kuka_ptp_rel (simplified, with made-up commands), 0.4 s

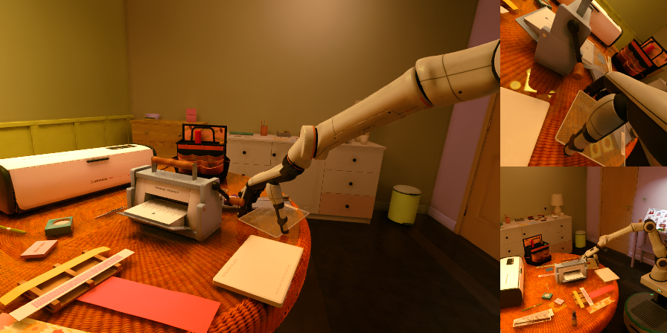R joints 49 19 100 17 32 -50, 538 -450 22, -1 -4 -100, 89 -45 0, 136, tips 21 -14 176, 30 148 177, 6 150 177, -18 146 172, -39 144 147. Torso joints 285. Base. Camera 461 266 363, 16 -96 -24, -98 -18 5

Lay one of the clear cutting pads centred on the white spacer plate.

GRIP(122.4)
SET_thumb({thumb_x 0.3, thumb_y 2.9, thumb_z 0.2})
SET_index({index_x 0.1, index_y -3.4, index_z 0.5})
SET_middle({middle_x 0.0, middle_y -2.6, middle_z 0.5})
SET_ring({ring_x 0.0, ring_y -1.6, ring_z -0.1})
SET_little({little_x -0.1, little_y -2.7, little_z 1.7})
